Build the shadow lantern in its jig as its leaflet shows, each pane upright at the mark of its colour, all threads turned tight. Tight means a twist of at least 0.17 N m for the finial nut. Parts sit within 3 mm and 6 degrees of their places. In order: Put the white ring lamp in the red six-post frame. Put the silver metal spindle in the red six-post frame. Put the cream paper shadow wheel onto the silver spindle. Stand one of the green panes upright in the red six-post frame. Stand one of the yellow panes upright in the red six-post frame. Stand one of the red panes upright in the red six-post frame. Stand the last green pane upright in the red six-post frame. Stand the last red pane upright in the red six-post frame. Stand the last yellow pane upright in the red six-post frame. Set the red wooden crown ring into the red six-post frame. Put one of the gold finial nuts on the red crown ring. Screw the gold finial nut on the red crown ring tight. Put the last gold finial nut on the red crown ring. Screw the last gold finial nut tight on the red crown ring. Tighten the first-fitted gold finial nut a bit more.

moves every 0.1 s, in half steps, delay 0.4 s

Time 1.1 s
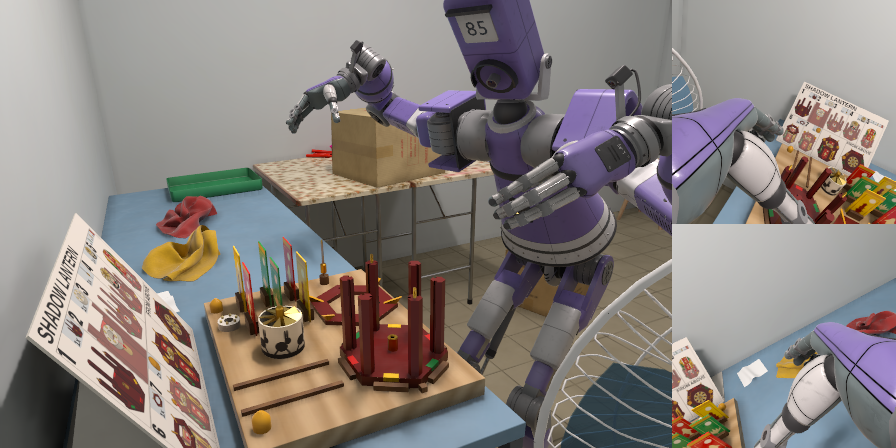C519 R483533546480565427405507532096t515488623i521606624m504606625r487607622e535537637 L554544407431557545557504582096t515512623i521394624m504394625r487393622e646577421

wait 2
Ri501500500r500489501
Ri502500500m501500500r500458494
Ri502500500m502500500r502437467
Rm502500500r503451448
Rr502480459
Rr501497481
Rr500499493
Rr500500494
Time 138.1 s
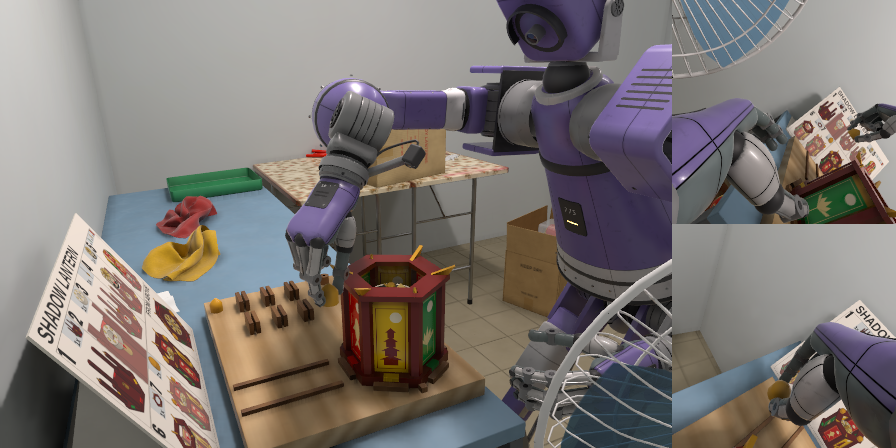C519 R494567392500600499440499420010t515530624i515565625m507545563r490543556e504521488 L555591385417507556555489583070t515496624i521411626m504411625r488410622e671583418

R552532520502492498500
R527528508
R508518501
hold
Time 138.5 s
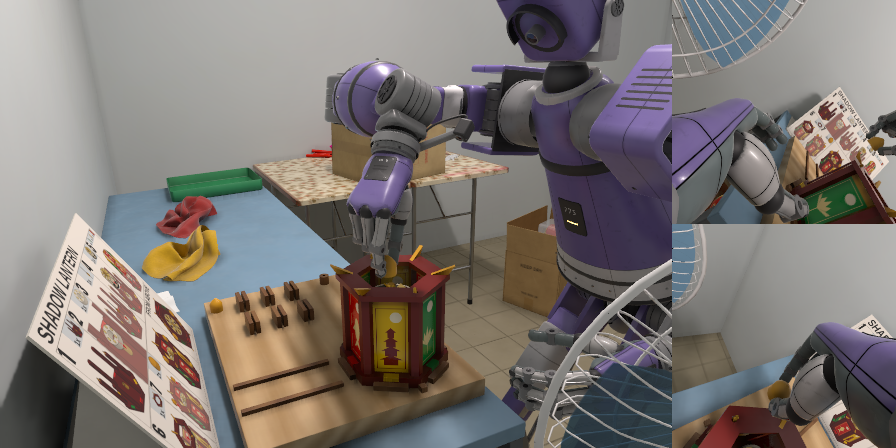C519 R513563399500600500449500414010t515530624i515565625m507545563r490543556e503518493 L555591385417507556555489583070t515496624i521411626m504411625r488410622e671583418

hold
hold
hold
R500502502
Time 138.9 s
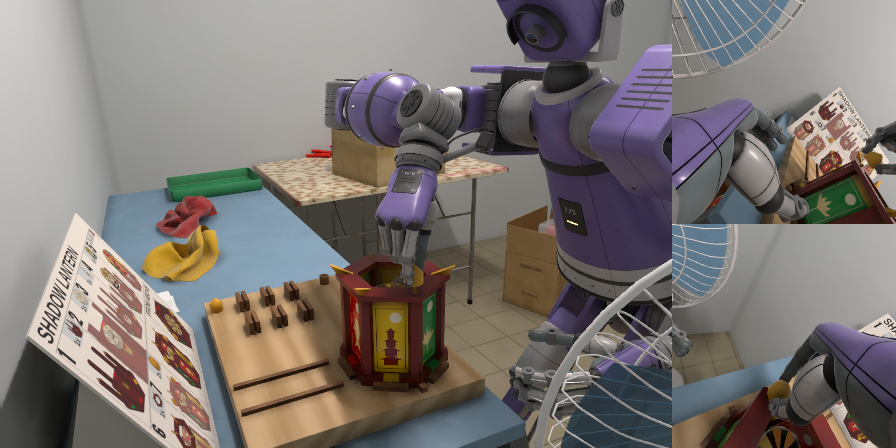C519 R520568402500600500452500412010t515530624i515565625m507545563r490543556e503521494 L555591385417507556555489583070t515496624i521411626m504411625r488410622e671583418

R500504502
R500508502t500510497i502489497r500501500
R500512500
R500512500
R500510500
hold
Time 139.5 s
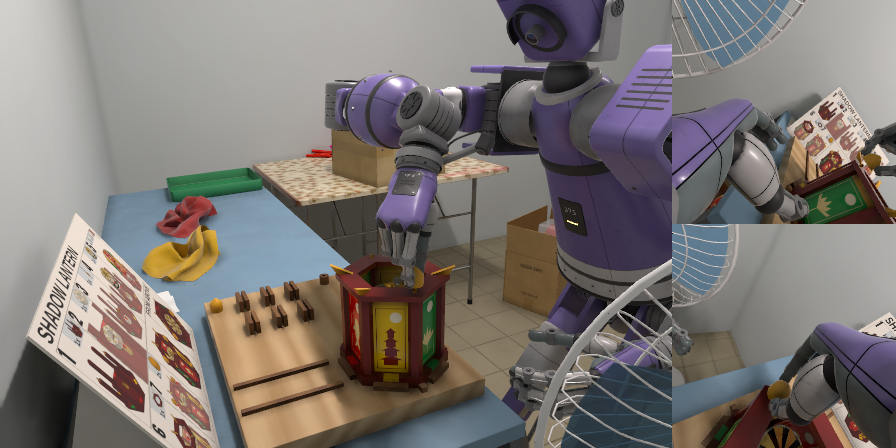C519 R520569402501600500452501412010t515530624i515565625m507545563r490543556e503521494 L555591385417507556555489583070t515496624i521411626m504411625r488410622e671583418

hold
hold
R500502500500520500500
R500502500500544500500
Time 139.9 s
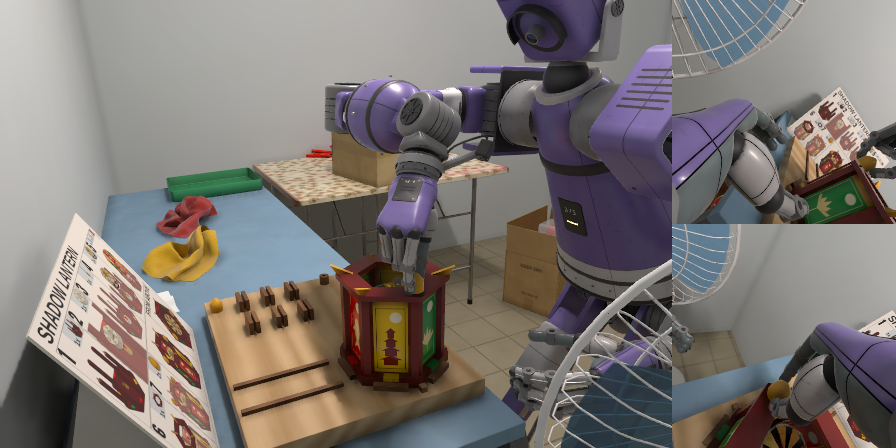C519 R520571402501600500452501412010t515530624i515565625m507545563r490544556e503522494 L555591385417507556555489583070t515496624i521411626m504411625r488410622e671583418

R500502500500564502500
R500502500500574502500
R498500500500580500500
R498500500500584500500
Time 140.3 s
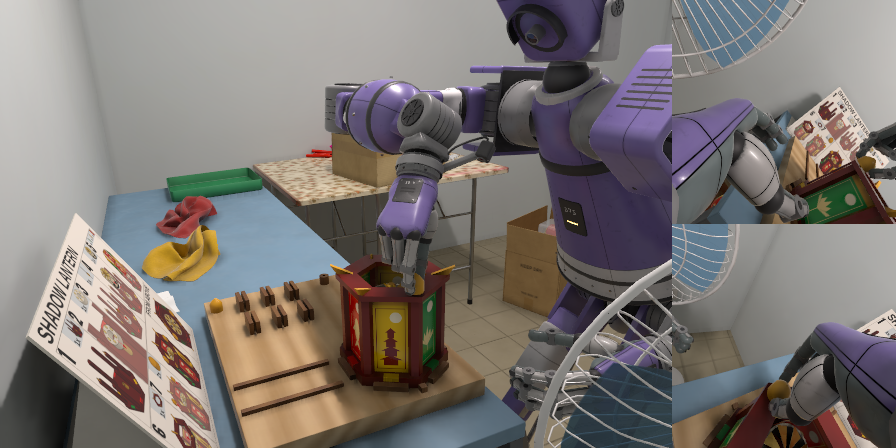C519 R520571402501600500444500417010t515530624i516565625m507545563r490544556e503522491 L555591385417507556555489583070t515496624i521411626m504411625r488410622e671583418

R500502500502584500500e536466425
R500502500502580502500e537458435
R500500502500570502500t501510498i501491498e536468443
R500500502500558500500t501511497i501490497
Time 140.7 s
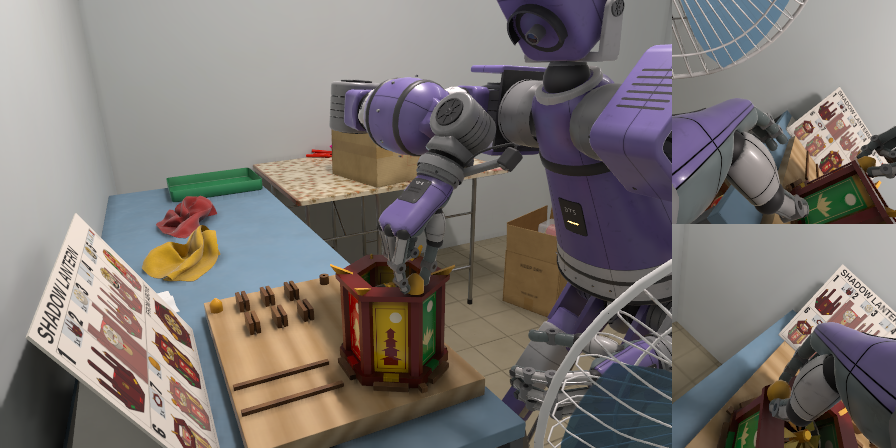C519 R520571402501600500414500450010t514530624i516565625m507545563r490544556e506521482 L555591385417507556555489583070t515496624i521411626m504411625r488410622e671583418

R498500502500534500500t501510498i501492498
Rt501506499i500495499
Ri500496499m500500501r500499502
R500502500t501508498i500495499m500500502
